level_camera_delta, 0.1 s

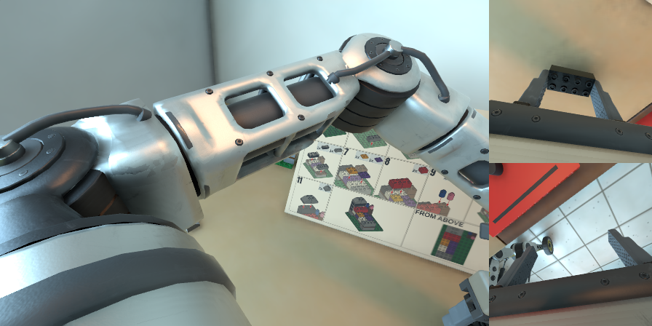R 583 286 -320, 0 100 0, 58 0 -81, 110. L 354 427 113, 1 100 0, 97 -1 -25, 62. Base. Head 54 40. Camera 470, 0 65 76, 100 0 0

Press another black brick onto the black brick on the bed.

R500500500 L444486508500515501490 B500500500
